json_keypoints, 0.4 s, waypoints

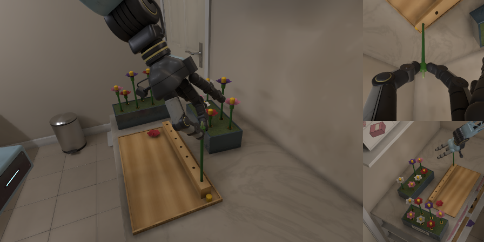R 643 112 229, 43 -25 -87, 55 83 3, 10, tips 0 -18 175, 30 120 161, 0 15 177, -30 119 162. Camera 543 -266 479, 13 85 -51, 98 -18 -5
{"arm": {"points": [591.8, 142.8, 333.1, 635.2, 99.8, 228.8, 651.7, 124.8, 229.6], "thumb": [0.0, -18.2, 175.2], "index": [30.3, 119.5, 161.2], "middle": [0.0, 15.1, 177.3], "ring": [-30.3, 118.6, 162.1]}}

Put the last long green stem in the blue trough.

{"arm": {"points": [593.1, 151.4, 388.4, 639.2, 112.5, 284.2, 650.2, 129.2, 284.7], "thumb": [0.0, -5.8, 170.1], "index": [30.3, 107.1, 170.2], "middle": [0.0, -5.4, 168.2], "ring": [-30.3, 105.8, 170.7]}}
